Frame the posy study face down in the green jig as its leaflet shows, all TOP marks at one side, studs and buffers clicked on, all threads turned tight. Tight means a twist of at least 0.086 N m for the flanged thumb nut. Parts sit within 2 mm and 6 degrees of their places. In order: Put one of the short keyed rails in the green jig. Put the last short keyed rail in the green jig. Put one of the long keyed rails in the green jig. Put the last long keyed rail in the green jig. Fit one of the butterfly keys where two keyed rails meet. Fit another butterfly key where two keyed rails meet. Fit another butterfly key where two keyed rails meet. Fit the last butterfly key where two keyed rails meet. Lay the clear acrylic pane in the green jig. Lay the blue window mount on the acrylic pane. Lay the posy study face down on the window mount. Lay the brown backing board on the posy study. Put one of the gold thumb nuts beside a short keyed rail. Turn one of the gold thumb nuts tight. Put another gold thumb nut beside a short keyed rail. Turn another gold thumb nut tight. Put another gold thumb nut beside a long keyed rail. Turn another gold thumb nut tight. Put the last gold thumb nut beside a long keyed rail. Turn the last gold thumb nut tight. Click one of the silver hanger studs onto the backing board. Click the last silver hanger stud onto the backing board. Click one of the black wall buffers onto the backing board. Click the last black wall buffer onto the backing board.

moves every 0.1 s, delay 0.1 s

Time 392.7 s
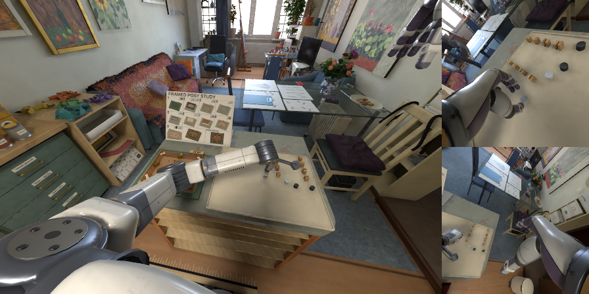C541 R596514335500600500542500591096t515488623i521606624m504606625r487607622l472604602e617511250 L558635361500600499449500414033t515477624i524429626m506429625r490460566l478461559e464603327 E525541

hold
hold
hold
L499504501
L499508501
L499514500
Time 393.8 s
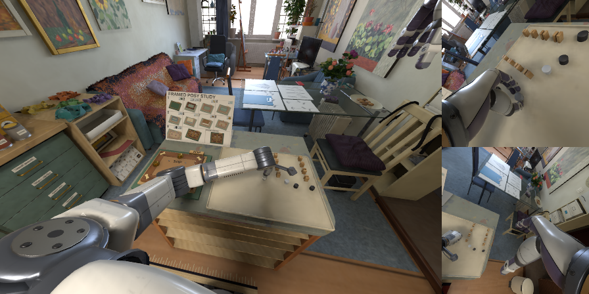C541 R596514335500600500542500591096t515488623i521606624m504606625r487607622l472604602e617511250 L557643361500600499449500414024t515473625i524435626m506434625r490460566l478461559e463606325 E525541

Li500506500m500505500
Lt500500499i500501500m500505500
Lt500500499i500501499m500503500
Lt501491498i499505499m500502499r500499499
Lt501486497i499507498m500503498r500500497l501500498
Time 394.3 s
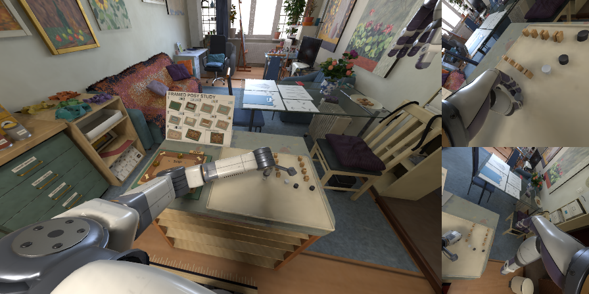C541 R596514335500600500542500591096t515488623i521606624m504606625r487607622l472604602e617511250 L557643361500600500449500414016t515471625i524440626m506440626r490460566l478461559e463606325 E525541

Lt501486497
Lm500504498r500500497l501499497
Li499507498m500505498r500500497
Lt502489497r500500497l501500498
Lr500500497l500500498
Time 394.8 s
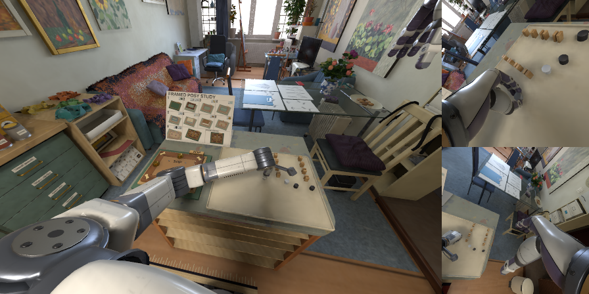C541 R596514335500600500542500591096t515488623i521606624m504606625r487607622l472604602e617511250 L557643361500600500449500414013t514468625i524440626m507439626r490460562l479460556e463606325 E525541

hold
L500497500r500499497l500500498
L500490500e501493505
L500479500r500499498l500499498
L499468501
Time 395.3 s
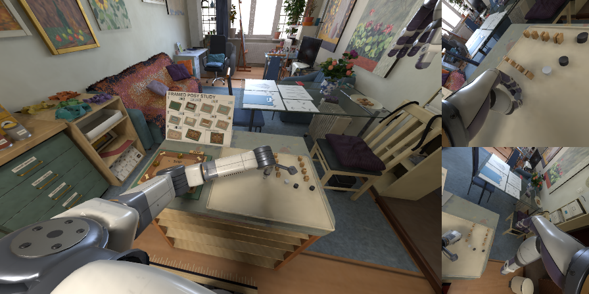C541 R596514335500600500542500591096t515488623i521606624m504606625r487607622l472604602e617511250 L557641361500600500449500414013t514468625i525440626m507439626r490459558l479460553e463605326 E525541

L490463502500498500500
L478466504500496501500t503489497r500499499l500499499
L461476506500494501500
L445486510500492500500t503486496i498508497m499506497r500499499
L435495512499490500500t502485496i498509497m499507497r500499499e446498499
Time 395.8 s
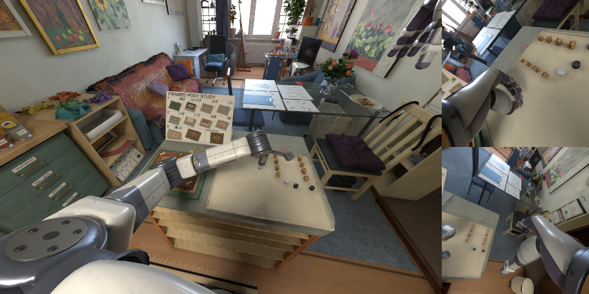C541 R596514335500600500542500591096t515488623i521606624m504606625r487607622l472604602e617511250 L549626363500600500454500411013t515468625i525440626m507439625r490458557l478459551e457600330 E525541

L431497512499489500500t502484495e442495496
L430498512500489500500
L429498512500489501500i498509497
L429498512499488501500r499499500
L430498512499488500500
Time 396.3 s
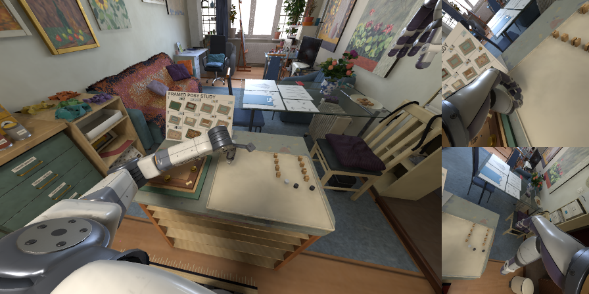C541 R596514335500600500542500591096t515488623i521606624m504606625r487607622l472604602e617511250 L510624369500600500473500404013t515468625i524440626m506440625r490458556l478458551e428598326 E525541

L429498513500489500500e444479479
L430498513500489501500e447474478
L430498512500489501500e451470476
L431498512500489500500e454467474
L430498512500489500500
